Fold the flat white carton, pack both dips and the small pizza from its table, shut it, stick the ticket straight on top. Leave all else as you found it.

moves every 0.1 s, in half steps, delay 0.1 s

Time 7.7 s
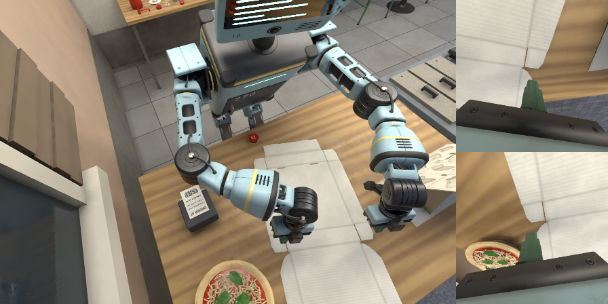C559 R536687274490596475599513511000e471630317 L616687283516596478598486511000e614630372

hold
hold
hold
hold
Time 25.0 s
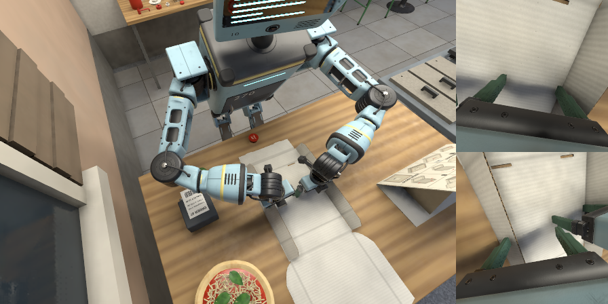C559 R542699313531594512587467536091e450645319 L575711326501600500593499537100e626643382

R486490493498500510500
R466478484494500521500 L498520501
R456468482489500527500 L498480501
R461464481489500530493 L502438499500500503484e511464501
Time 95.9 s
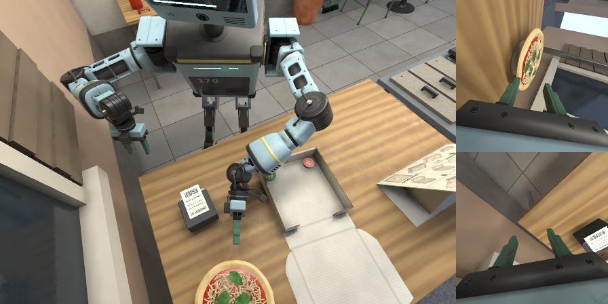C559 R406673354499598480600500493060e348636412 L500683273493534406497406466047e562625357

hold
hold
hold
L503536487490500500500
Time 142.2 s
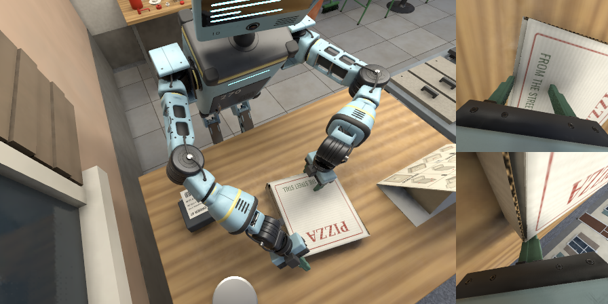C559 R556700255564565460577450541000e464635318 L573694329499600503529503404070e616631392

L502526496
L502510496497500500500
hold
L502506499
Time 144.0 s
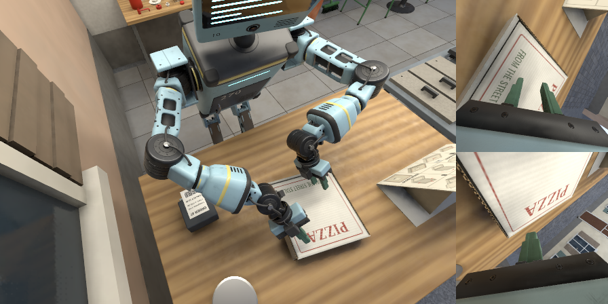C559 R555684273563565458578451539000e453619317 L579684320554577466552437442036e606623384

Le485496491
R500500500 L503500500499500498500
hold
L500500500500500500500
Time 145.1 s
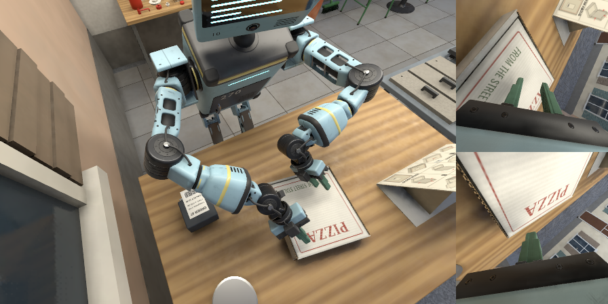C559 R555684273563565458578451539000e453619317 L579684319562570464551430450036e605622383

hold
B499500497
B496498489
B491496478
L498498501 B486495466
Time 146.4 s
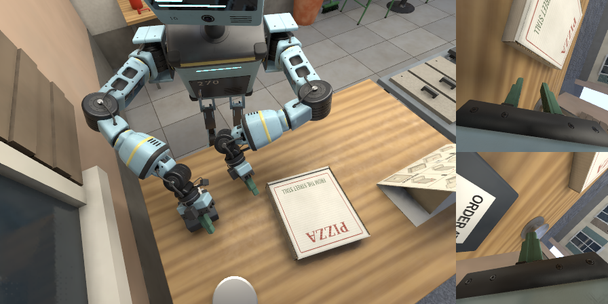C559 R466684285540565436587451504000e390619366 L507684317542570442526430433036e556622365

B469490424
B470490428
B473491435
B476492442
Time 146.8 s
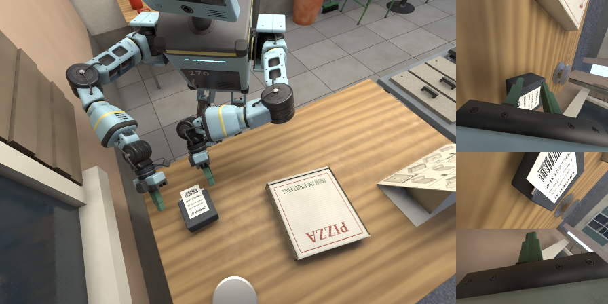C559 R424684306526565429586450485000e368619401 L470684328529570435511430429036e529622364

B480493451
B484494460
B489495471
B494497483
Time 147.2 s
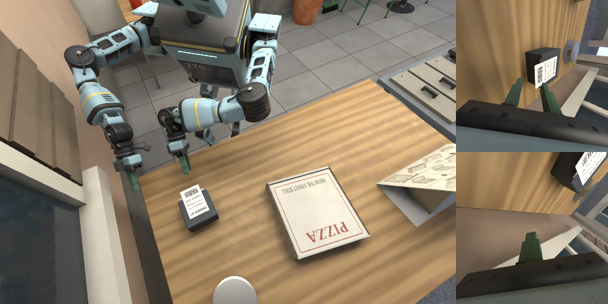C559 R402684321516565426583450475000e358619423 L451684338520570432502430429036e514622366

hold
hold
hold
hold
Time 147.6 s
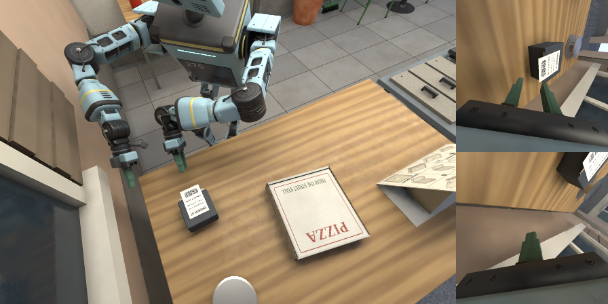C559 R401684322516565426583451474000e357619424 L450684338519570432501430429036e513622366

hold
L500496490477484501500
L501492479453470500500
L497492477443464500500e424518524
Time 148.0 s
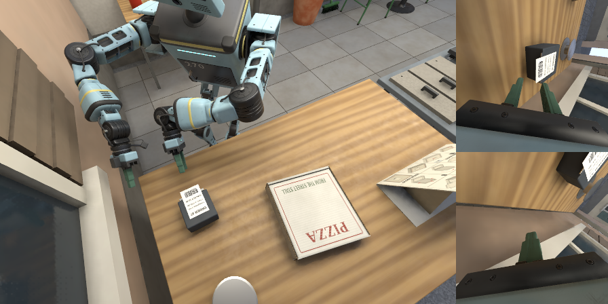C559 R401684322515565426583451474000e357619425 L450683336527558423508419442036e507624368

L498490481447466502500e420506529
L500492490466478502500e450500521
L500494497487492500500
L502498499
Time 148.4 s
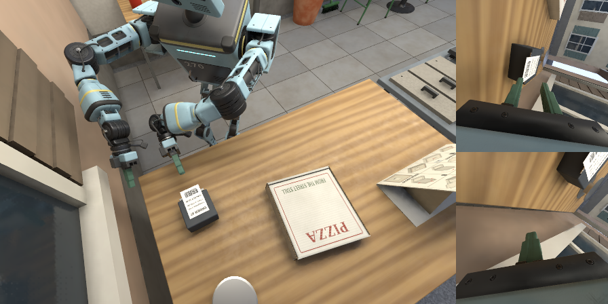C559 R400684322516565426583451474000e357619425 L449681334540537416516407466036e496625372

hold
hold
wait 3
L502502499
hold
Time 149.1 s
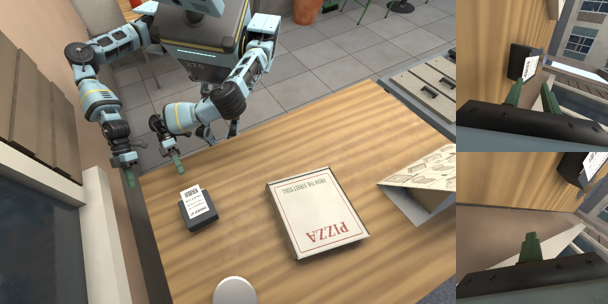C559 R400684322515565426583451474000e357619425 L449681333540538416516407466036e496625372

hold
hold
L512536474
L525568448
L530560439
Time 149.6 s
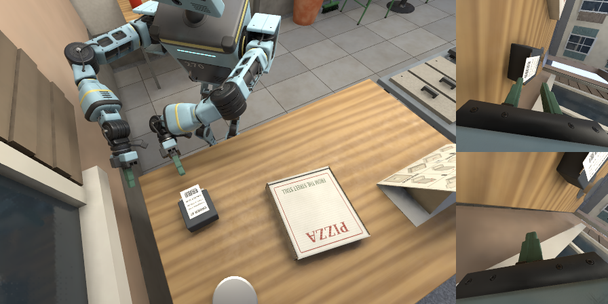C559 R400684322516565426583451474000e357619425 L451687330540538417516407466036e497630371

L527528444
L516508466
hold
L497500500500502500500
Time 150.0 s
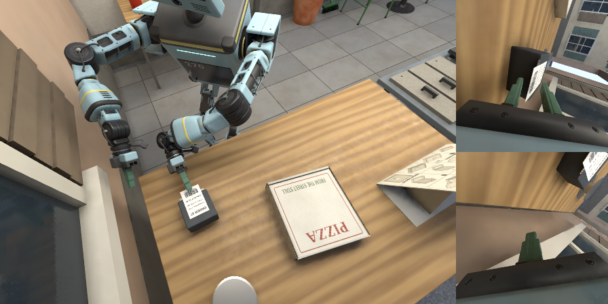C559 R401684322515565426583451474000e357619425 L456692320540538417516407466036e500632370

L498500501500502500464
L500500500
hold
hold
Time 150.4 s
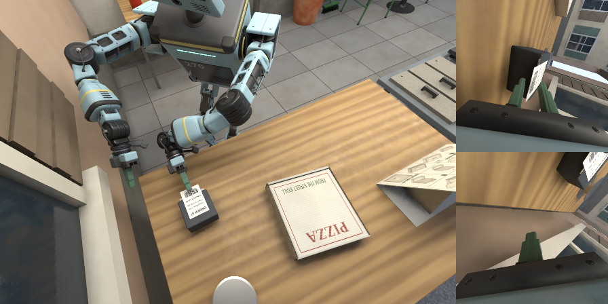C559 R400684322515565426583451474000e357619425 L456692321540538416516407466014e500632370

hold
hold
hold
hold
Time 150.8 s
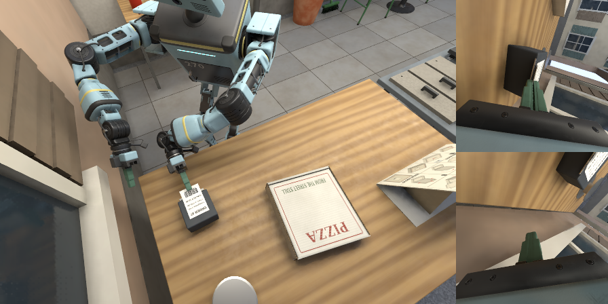C559 R401684322515565426583451474000e357619425 L456691320540535415515406468001e500631370

L498510501
L498490501e502480499
L500464503e509466495
L498436507e513456494
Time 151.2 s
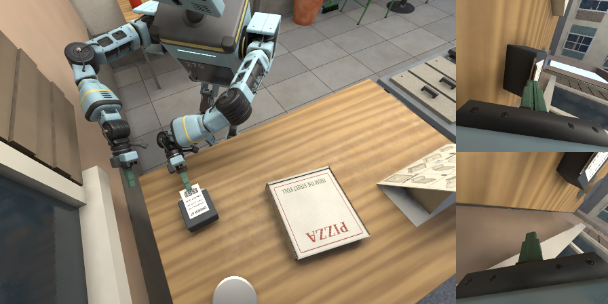C559 R401684322516565426583451474000e357619425 L456689320540536416515407467000e501628370

L496422511e513448497
L496418511
L495424509
L495454507
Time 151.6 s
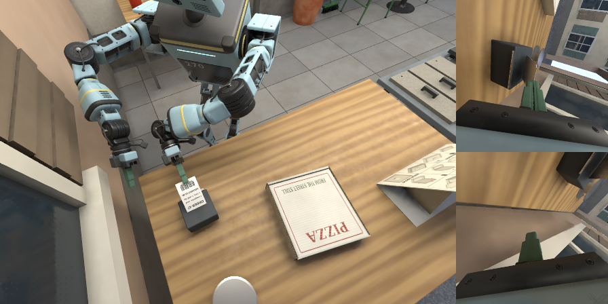C559 R400684322515565426583451474000e357619425 L455672322539538416516407466000e503617369

hold
hold
hold
R484496544509498505540 L552502494500502500500
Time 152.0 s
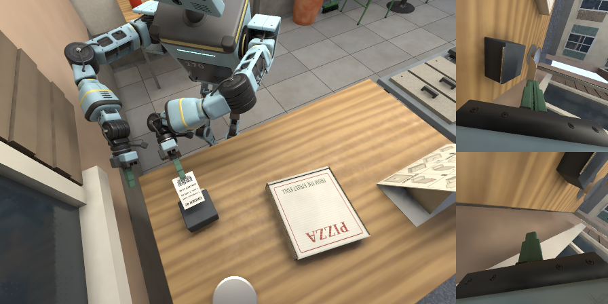C559 R400684322515565426583451474000e357619425 L454669323540538416516407466000e503616370

R467490589519496510540 L602504489500504500500e597480477
R461484607523496512540 L625504485498504501500e616474480
R461488607526496512540e477466532 L621504486498504501500e613478490
R458490607527496514530e481478531 L619506485500504500500e615482498
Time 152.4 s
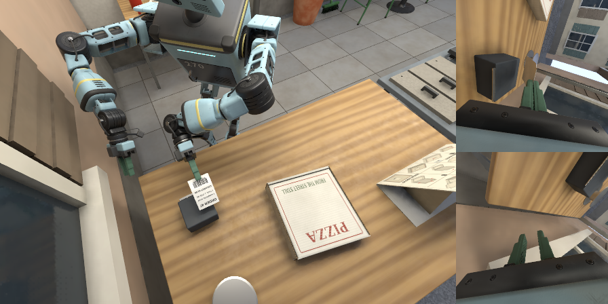C559 R394682340512575435587460470038e348609436 L475669321537537415515407466000e526612366

R458488607526494512500e458476568 L618506483502506499500e616482506
R459488611525494511500e459476573 L619504485500506500500
R460484608525496511500e462486570 L618502486500504500500e624504525
R460490608527496514500e463502569 L619508487502504499500e634532534
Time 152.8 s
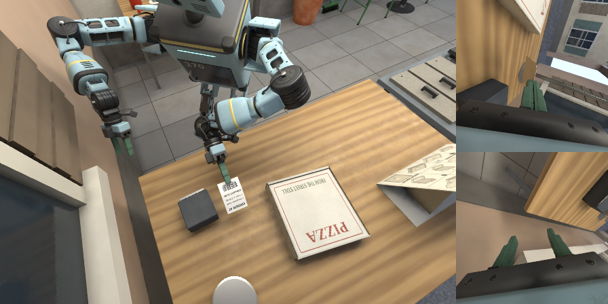C559 R385679363507587450591474467060e339605451 L501670317533537413514407465000e552610369

R458488607527496514500e466504572 L618506486500504500500e647552547
R460488608526496512500e469512572 L619506485498504501500e644564565
R459486611526496512500 L622504485499504498500e630546577
R458486610526496512500e478516570 L621502486499506498500e614532585
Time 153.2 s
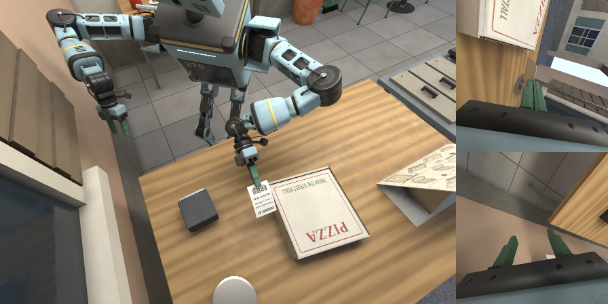C559 R377676386499594467593489466060e333607466 L527672314531538413513407464000e582621383

R462486601523496512500e481522565 L618502486498506501500e601532591
R475492564516498507500e489516540 L619504485498504501500
L622506485499504498500
L619506485500506500500
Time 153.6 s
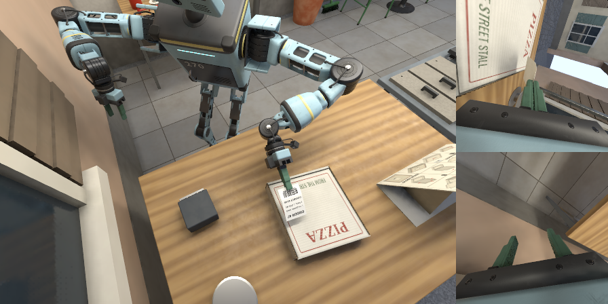C559 R370674403494598479595499468060e330610476 L552672312527537411511407464000e600626403

R500500500 L611506487500506500500
L569502492
L524500498
hold
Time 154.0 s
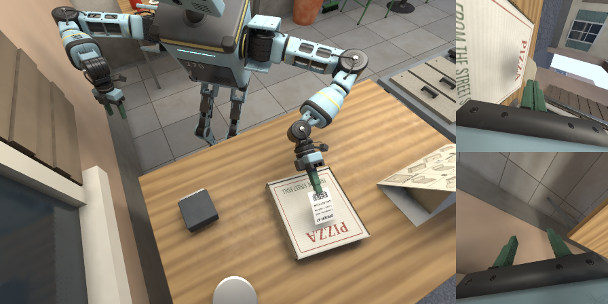C559 R370674403494598480595500467060e330610476 L571673310524537410510407464000e606629414

hold
hold
hold
L505534496
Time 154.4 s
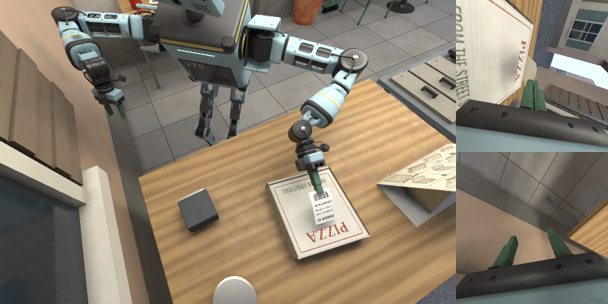C559 R370674403494598480595500467060e330610476 L571673309525537411510407464000e606629414

L508564494501500502500
L506566501507500502500
L498550510514500504500
L496538514521500506500
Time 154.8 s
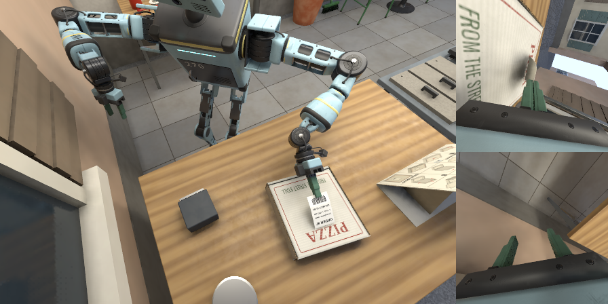C559 R370674403494598480595500467060e330610475 L572685309524541412511409461000e605629411

L496534514526502507500
L498532510529502507500
L498530507526500507516
L497518503517500504500
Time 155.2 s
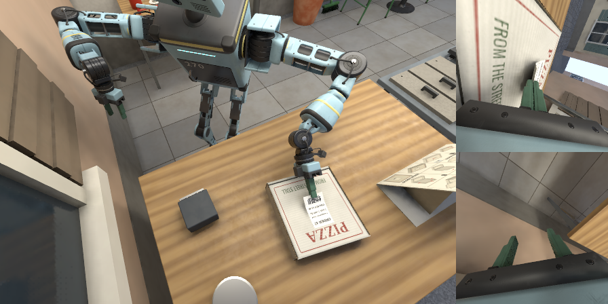C559 R370674403494598480595500467060e330610476 L572692312521558421515418444000e604629410

hold
L498500501
hold
hold
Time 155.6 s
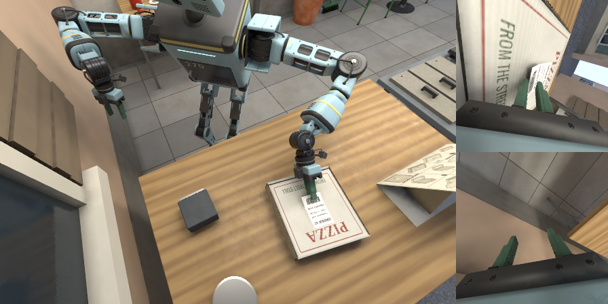C559 R370674403494598480595500467060e330610475 L572693312521562424516421440016e604629410

hold
L496500511503500500500
L493498524510500502500
L493492532521500506500
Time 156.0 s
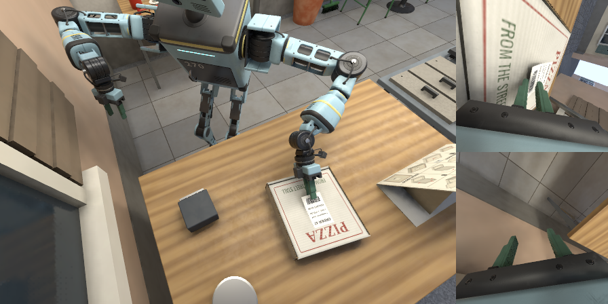C559 R370674403494598480595500467060e330610475 L571693314520563425516422439016e605629411

L494488531530500509484
L499500514543500511500
L502510493553500514500
L503514482560500516500
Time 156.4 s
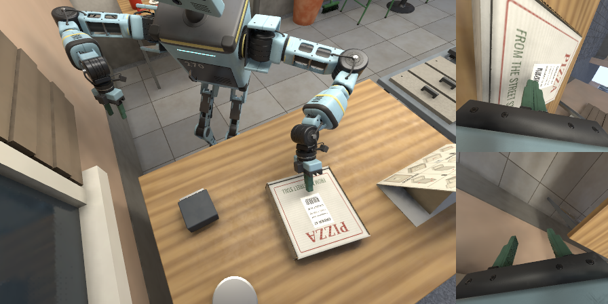C559 R370674403494598480595500467060e330610476 L570693318515582444521442421000e604627409

L503514482562500516500
L499514486555500517500
L496522493532502510500
L499526498
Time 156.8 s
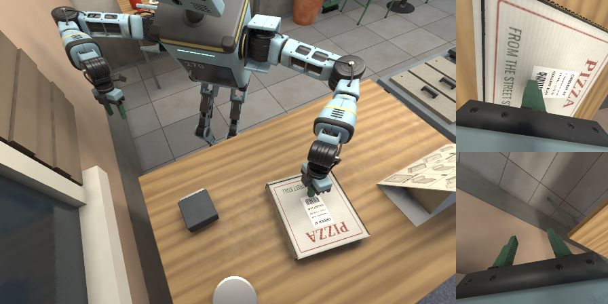C559 R370674403494598480595500467060e330610476 L571696315505598482526481405000e594625395

L501518502
L501510502
L501498502
R500500497 L505488491
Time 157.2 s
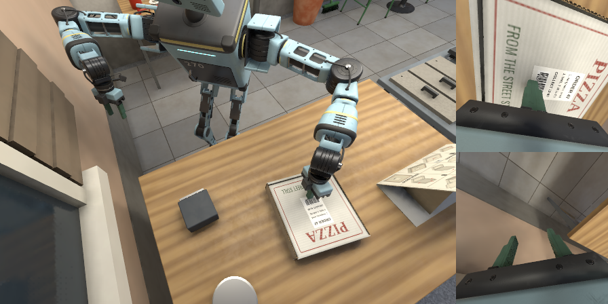C559 R370674403494598480595499467060e330610475 L571697315504598483525482405000e594625395

L514484455
L517492432
L510514453
L503526485
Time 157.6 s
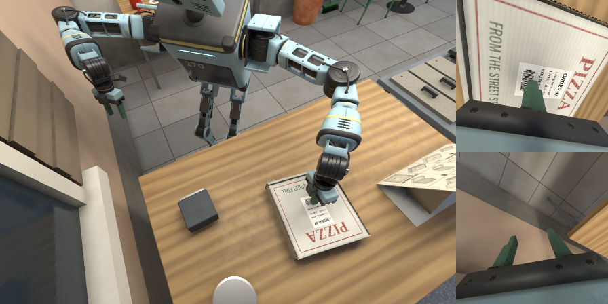C559 R370674403494598480595500467060e330610475 L573696305504598483525483405000e588625388

L503518500
L503510503
L503498503
L505488493
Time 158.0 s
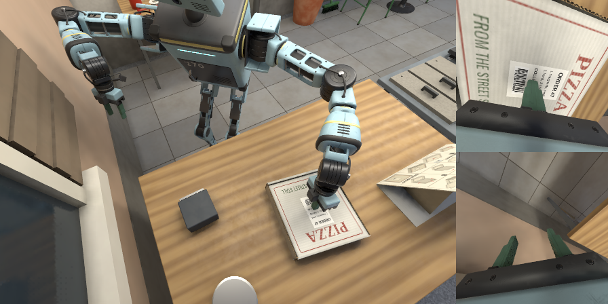C559 R370674403494598480595499467060e330610475 L573697304504598483525482405000e588626388

L512486464
L516490438
L511506447
L505524478
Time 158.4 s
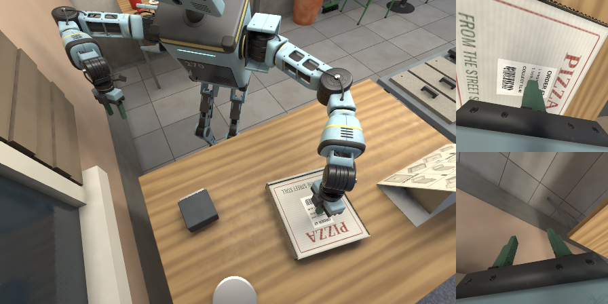C559 R370674403494598480595500467060e330610475 L576695296504598483525483405000e579627380

L503522497
hold
L503504500
L504492502502498499540
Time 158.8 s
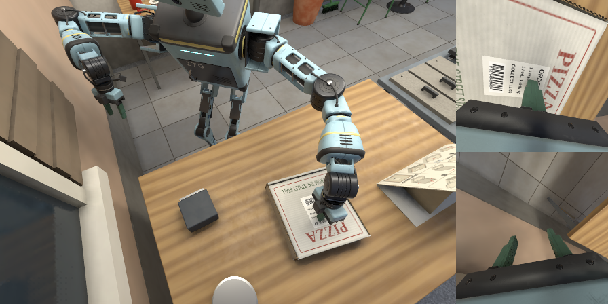C559 R370674403494598480595499467060e330610475 L576697294504598482525482405000e578628380

L516464516
L532436536496500498500e557466544
L541422549493500498500e572464562
L543422552494500499500e566476565
